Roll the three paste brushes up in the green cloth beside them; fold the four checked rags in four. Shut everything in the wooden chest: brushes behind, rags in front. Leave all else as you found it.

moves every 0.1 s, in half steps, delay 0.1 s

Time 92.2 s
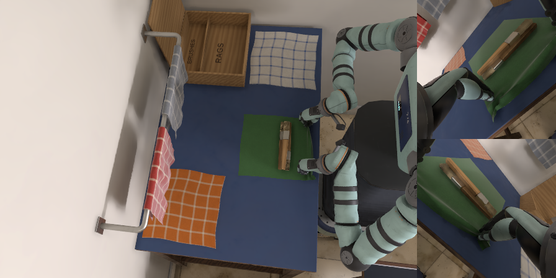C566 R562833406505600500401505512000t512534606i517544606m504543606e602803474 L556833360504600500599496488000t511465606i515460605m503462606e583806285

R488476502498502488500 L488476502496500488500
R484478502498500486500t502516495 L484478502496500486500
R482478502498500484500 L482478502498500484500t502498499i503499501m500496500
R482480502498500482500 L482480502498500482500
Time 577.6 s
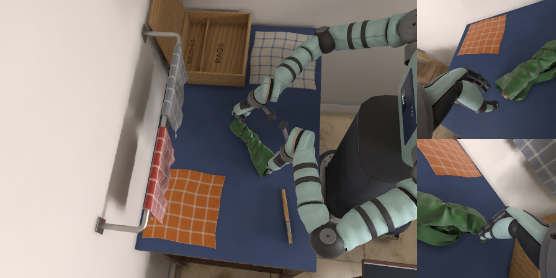C566 R502823409500600500400500495000t509536605i518535603m505546608e577785463 L532812360508594534577472557030t512482604i518439605m503439605e555755287

L519508493509508523500
L516514500513508523500
L513518506515508522500
L511520509515508522500
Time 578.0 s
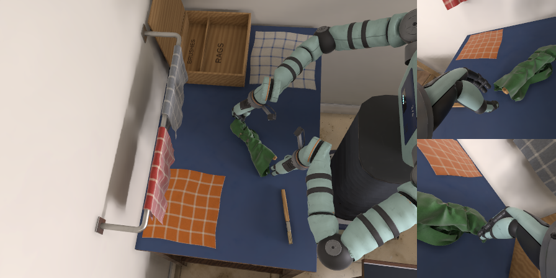C566 R502823409500600500400500495000t509536605i518535603m505546608e578785463 L534815361496591542584480551030t513482604i517439605m503439605e560761281

L509520509517508522500e530552480
L511520509517508520500e537562477
L511522509517508522500e544564480
L509522511517508522500e548560482
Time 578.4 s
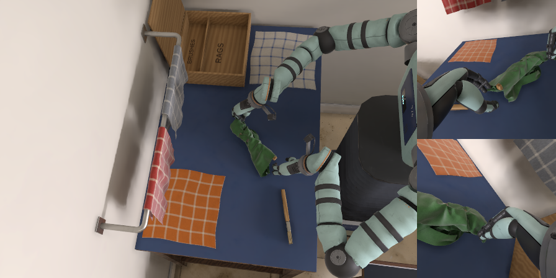C566 R502823409500600500400500495000t509536605i518535603m505546608e577785463 L535820363485583553589488543030t513482604i517439605m503439605e568774277

L509520511517508522500e550556483
L507522509517508520500e549552486
L503524510514506518500e543548492
L498524512512504513500e534544502
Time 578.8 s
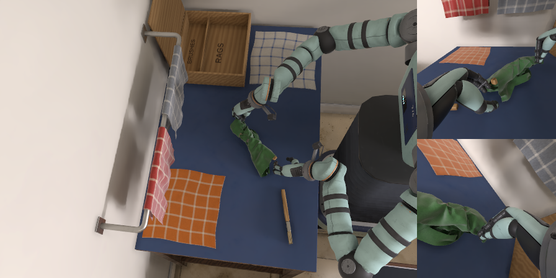C566 R502823409500600500400500495000t509536605i518535603m505546608e577785463 L536825366477574563593497537030t513482604i517439605m503439605e578785274

L492520515507502509500e525538509
L492516513e518530512
L493508509e511520509
L499504504
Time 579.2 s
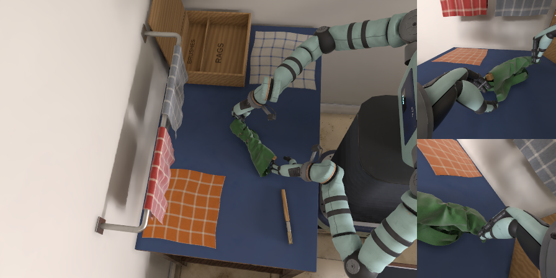C566 R501823409500600500400500495000t509536605i518535603m505546608e577785463 L534829368475571566593500536030t513482604i517439605m503439605e583792276

hold
hold
hold
hold
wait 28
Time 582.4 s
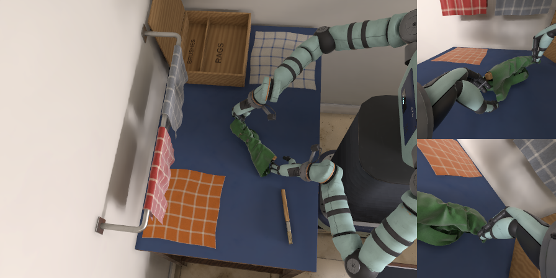C566 R502823409500600500400500495000t509536605i518535603m505546608e577785463 L534829368475571566593500536030t513482604i517439605m503439605e583792276

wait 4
L500498502
L497498504e505510505
L495500507e509516509
L493502509e505514511
L489502509e498508512
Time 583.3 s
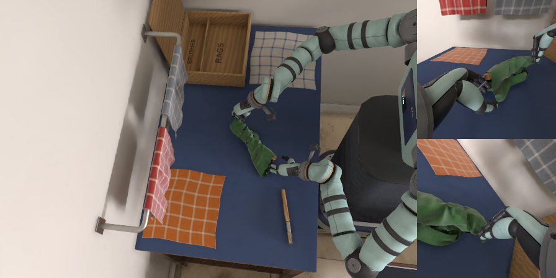C566 R502823409500600500400500495000t509536605i518535603m505546608e577785463 L533830369475571566593500536030t513482604i517439605m503439605e584795278

L489502511
L489500511
L489498511
L489496511
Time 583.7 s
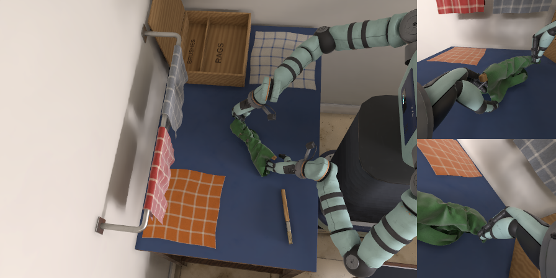C566 R502823409500600500400500495000t509536605i518535603m505546608e577785463 L530831372475571566593500536030t513482604i517439605m503439605e583796280

L489496509
L493496507
L497498504
hold
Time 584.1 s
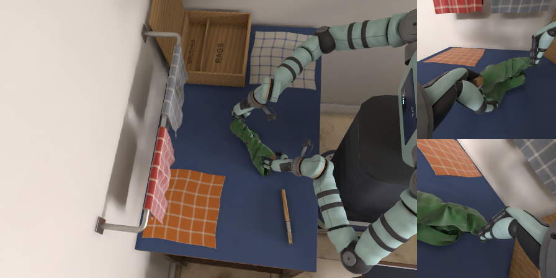C566 R502823409500600500400500495000t509536605i518535603m505546608e577785463 L527831373475571566593500536030t513482604i517439605m503439605e581796282

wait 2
Lt500497500i500502500m500503500
Lt500495500i500504500m500505500
Li500504500m500505500
Lt500496500i500504500m500505500
